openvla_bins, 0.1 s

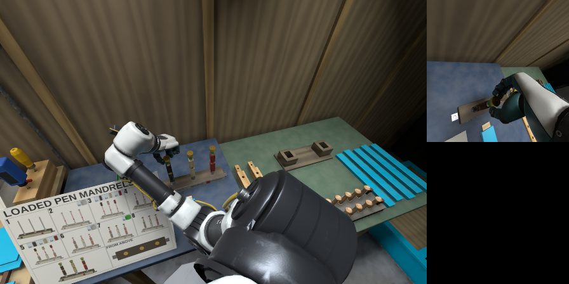R -176 58 712, -1 71 71, 45 -63 63, 25, tips 15 27 125, 24 67 126, 6 67 125, -10 40 66, -21 39 59. Base. Head -58 45. Camera 1552, 0 -71 -71

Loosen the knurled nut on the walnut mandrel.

128 128 128 128 128 128 11 128 129 128 128 126 128 128 127 128 128 128 128 128 128 128 128 128 128 128 128
